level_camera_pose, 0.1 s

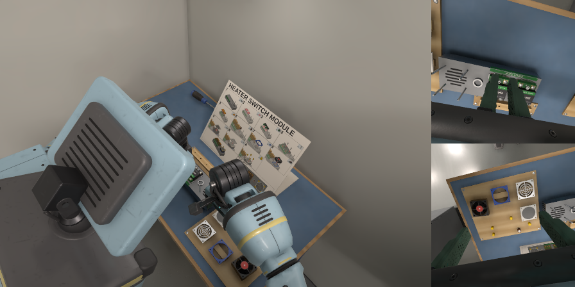R 49 735 346, 0 100 0, -64 0 77, 110. L -96 854 591, 1 100 0, -64 0 77, 16. Base. Camera 973, 3 76 64, 100 -4 0
R512684337500600500436500577110 L476713398501600500436500577016 B500500500

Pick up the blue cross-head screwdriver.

L474712397500600500436500577016
